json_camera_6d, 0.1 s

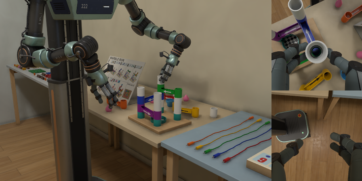R -117 45 1098, 26 84 48, 71 17 -68, 55, tips 0 -37 146, 12 35 147, -12 36 146. L 145 -68 1559, -48 86 16, -14 -26 96, 32, tips 0 25 145, 12 -24 146, -12 -24 147. Base. Camera 566, -1 -96 -26
{"right": {"position": [-0.117, 0.045, 1.098], "rotation": [0.650, -0.520, 0.555, 0.714, 0.166, -0.681], "gripper": 0.055, "thumb": [0.000, -0.037, 0.146], "index": [0.012, 0.035, 0.147], "middle": [-0.012, 0.036, 0.146]}, "left": {"position": [0.145, -0.068, 1.559], "rotation": [-0.865, -0.436, -0.249, -0.145, -0.259, 0.955], "gripper": 0.032, "thumb": [0.000, 0.025, 0.145], "index": [0.012, -0.024, 0.146], "middle": [-0.012, -0.024, 0.147]}, "base": [0.000, 0.000, 0.000]}

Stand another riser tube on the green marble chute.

{"right": {"position": [-0.117, 0.045, 1.098], "rotation": [0.650, -0.520, 0.555, 0.714, 0.166, -0.681], "gripper": 0.056, "thumb": [0.000, -0.038, 0.146], "index": [0.012, 0.036, 0.147], "middle": [-0.012, 0.036, 0.147]}, "left": {"position": [0.146, -0.069, 1.560], "rotation": [-0.865, -0.435, -0.250, -0.145, -0.259, 0.955], "gripper": 0.017, "thumb": [0.000, 0.016, 0.142], "index": [0.012, -0.018, 0.144], "middle": [-0.012, -0.017, 0.145]}, "base": [0.000, 0.000, 0.000]}
